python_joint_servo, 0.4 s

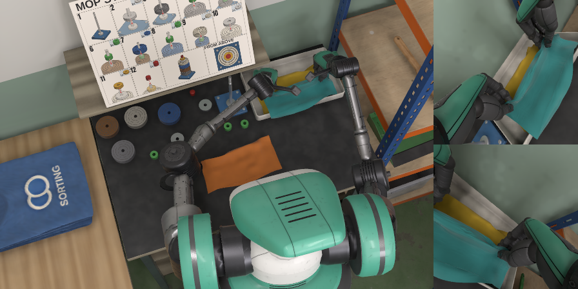R joints 48 17 -11 73 24 -76 -6, 663 -245 68, -2 -2 -100, 98 20 -3, 0, tips 16 36 125, 24 49 125, 4 50 127, -13 47 122, -28 49 109. L joints 78 7 -78 64 47 -62 43, 624 -73 70, -4 -2 -100, -95 31 3, 0, tips 16 -40 125, 22 -57 126, 4 -52 128, -13 -47 122, -28 -49 109. Torso joints 248. Base. Camera -278 143 1709, 41 -1 -91, -12 -99 -4
right.servo_j([0.841, 0.289, -0.199, 1.266, 0.424, -1.321, -0.099])
right.gripper.move(0.000)
right.move_thumb(0.016, 0.036, 0.125)
right.move_index(0.024, 0.049, 0.125)
right.move_middle(0.004, 0.050, 0.127)
right.move_ring(-0.013, 0.047, 0.122)
right.move_little(-0.028, 0.049, 0.109)
left.servo_j([1.365, 0.128, -1.362, 1.121, 0.824, -1.077, 0.753])
left.gripper.move(0.000)
left.move_thumb(0.016, -0.040, 0.125)
left.move_index(0.022, -0.057, 0.126)
left.move_middle(0.004, -0.052, 0.128)
left.move_ring(-0.013, -0.047, 0.122)
left.move_little(-0.028, -0.049, 0.109)
torso.move(0.248)
base.move(0.000, 0.000, 0.000)

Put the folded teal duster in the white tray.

right.servo_j([0.948, 0.244, -0.225, 1.036, 0.426, -1.235, -0.157])
right.move_thumb(0.018, 0.061, 0.115)
right.move_index(0.020, 0.036, 0.120)
right.move_middle(0.005, 0.042, 0.123)
right.move_little(-0.028, 0.050, 0.109)
left.servo_j([1.357, 0.048, -1.344, 0.915, 0.864, -1.007, 0.652])
left.move_thumb(0.018, -0.063, 0.116)
left.move_index(0.020, -0.045, 0.121)
left.move_middle(0.005, -0.042, 0.123)
